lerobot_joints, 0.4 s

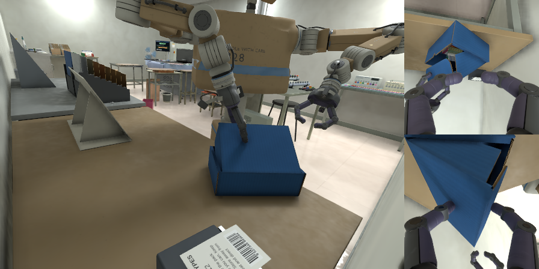R joints 97 32 -102 105 -55 5 -14, 405 -109 141, 8 42 -90, -100 5 -6, 56, tips 0 -34 146, 0 38 146. L joints 102 50 -123 134 -22 -26 19, 375 125 162, 42 -58 -70, 74 67 -10, 26, tips 0 22 130, 0 -21 131. Torso joints 518. Base. Camera 928 -316 352, -91 16 -38, 14 99 8
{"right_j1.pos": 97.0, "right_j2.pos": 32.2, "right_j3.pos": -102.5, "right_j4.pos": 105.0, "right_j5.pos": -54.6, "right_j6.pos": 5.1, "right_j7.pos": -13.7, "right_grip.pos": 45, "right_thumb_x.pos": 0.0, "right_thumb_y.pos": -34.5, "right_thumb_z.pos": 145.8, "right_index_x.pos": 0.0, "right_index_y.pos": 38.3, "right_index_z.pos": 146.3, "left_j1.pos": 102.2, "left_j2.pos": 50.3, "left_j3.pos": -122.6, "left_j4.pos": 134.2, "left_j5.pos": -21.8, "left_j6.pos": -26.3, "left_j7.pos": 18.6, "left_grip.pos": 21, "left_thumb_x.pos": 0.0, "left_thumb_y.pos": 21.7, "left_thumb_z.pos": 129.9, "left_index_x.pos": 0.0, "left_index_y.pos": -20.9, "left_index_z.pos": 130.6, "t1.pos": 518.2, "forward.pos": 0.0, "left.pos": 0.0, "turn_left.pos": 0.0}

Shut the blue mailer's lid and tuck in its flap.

{"right_j1.pos": 93.8, "right_j2.pos": 33.7, "right_j3.pos": -104.0, "right_j4.pos": 111.0, "right_j5.pos": -51.2, "right_j6.pos": -6.8, "right_j7.pos": -14.6, "right_grip.pos": 29, "right_thumb_x.pos": 0.0, "right_thumb_y.pos": -30.6, "right_thumb_z.pos": 145.4, "right_index_x.pos": 0.0, "right_index_y.pos": 26.9, "right_index_z.pos": 145.2, "left_j1.pos": 102.1, "left_j2.pos": 50.1, "left_j3.pos": -122.5, "left_j4.pos": 134.0, "left_j5.pos": -21.8, "left_j6.pos": -26.3, "left_j7.pos": 18.6, "left_grip.pos": 21, "left_thumb_x.pos": 0.0, "left_thumb_y.pos": 21.6, "left_thumb_z.pos": 129.9, "left_index_x.pos": 0.0, "left_index_y.pos": -21.1, "left_index_z.pos": 130.7, "t1.pos": 518.0, "forward.pos": 0.0, "left.pos": 0.0, "turn_left.pos": 0.0}
